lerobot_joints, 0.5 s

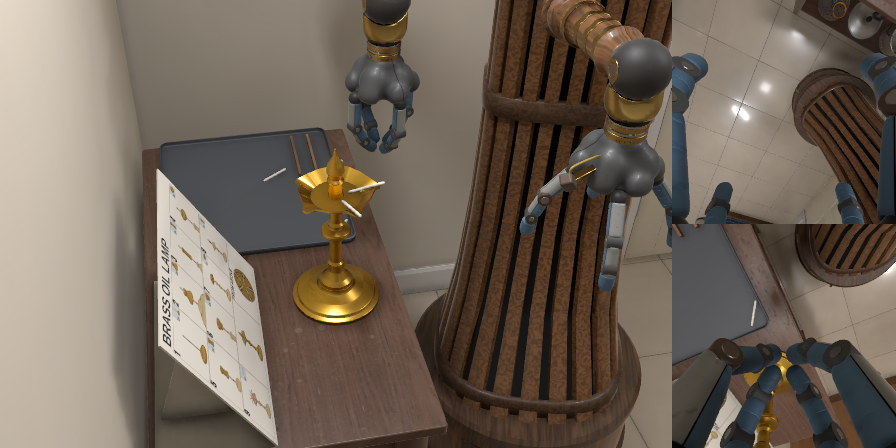R joints -45 -55 38 138 30 -90 -19, 247 -384 233, 0 -1 -100, 77 64 0, 15, tips 0 -17 179, 17 0 179, 0 17 179, -17 0 179. L joints -89 46 91 107 -47 -101 76, 532 -13 289, 0 0 -100, 0 -100 0, 195, tips 0 110 179, 110 0 179, 0 -110 179, -110 0 179. Torso joints 698. Base. Camera 1589 -261 1134, -76 -12 -63, -15 99 0
{"right_j1.pos": -44.6, "right_j2.pos": -55.1, "right_j3.pos": 38.0, "right_j4.pos": 138.5, "right_j5.pos": 29.6, "right_j6.pos": -89.9, "right_j7.pos": -19.3, "right_grip.pos": 8, "right_thumb_x.pos": 0.0, "right_thumb_y.pos": -17.4, "right_thumb_z.pos": 178.7, "right_index_x.pos": 17.2, "right_index_y.pos": 0.0, "right_index_z.pos": 178.6, "right_middle_x.pos": -0.4, "right_middle_y.pos": 17.4, "right_middle_z.pos": 178.7, "right_ring_x.pos": -17.3, "right_ring_y.pos": -0.2, "right_ring_z.pos": 178.9, "left_j1.pos": -89.2, "left_j2.pos": 46.0, "left_j3.pos": 91.4, "left_j4.pos": 106.8, "left_j5.pos": -47.1, "left_j6.pos": -100.7, "left_j7.pos": 76.0, "left_grip.pos": 100, "left_thumb_x.pos": 0.0, "left_thumb_y.pos": 109.7, "left_thumb_z.pos": 178.9, "left_index_x.pos": 109.8, "left_index_y.pos": 0.0, "left_index_z.pos": 178.8, "left_middle_x.pos": 0.0, "left_middle_y.pos": -109.8, "left_middle_z.pos": 178.8, "left_ring_x.pos": -109.8, "left_ring_y.pos": 0.0, "left_ring_z.pos": 178.8, "t1.pos": 697.6, "forward.pos": 0.0, "left.pos": 0.0, "turn_left.pos": 0.0}

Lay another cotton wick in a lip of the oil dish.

{"right_j1.pos": -33.8, "right_j2.pos": -61.0, "right_j3.pos": 34.1, "right_j4.pos": 126.0, "right_j5.pos": 30.8, "right_j6.pos": -72.4, "right_j7.pos": -21.5, "right_grip.pos": 8, "right_thumb_x.pos": 0.0, "right_thumb_y.pos": -17.5, "right_thumb_z.pos": 178.7, "right_index_x.pos": 17.5, "right_index_y.pos": 0.1, "right_index_z.pos": 178.3, "right_middle_x.pos": -0.3, "right_middle_y.pos": 17.5, "right_middle_z.pos": 178.7, "right_ring_x.pos": -17.4, "right_ring_y.pos": -0.3, "right_ring_z.pos": 178.9, "left_j1.pos": -89.2, "left_j2.pos": 46.1, "left_j3.pos": 91.3, "left_j4.pos": 106.8, "left_j5.pos": -47.1, "left_j6.pos": -100.7, "left_j7.pos": 76.0, "left_grip.pos": 100, "left_thumb_x.pos": 0.0, "left_thumb_y.pos": 109.7, "left_thumb_z.pos": 178.9, "left_index_x.pos": 109.8, "left_index_y.pos": 0.0, "left_index_z.pos": 178.8, "left_middle_x.pos": 0.0, "left_middle_y.pos": -109.8, "left_middle_z.pos": 178.8, "left_ring_x.pos": -109.8, "left_ring_y.pos": 0.0, "left_ring_z.pos": 178.8, "t1.pos": 697.3, "forward.pos": 0.1, "left.pos": 0.0, "turn_left.pos": 0.0}
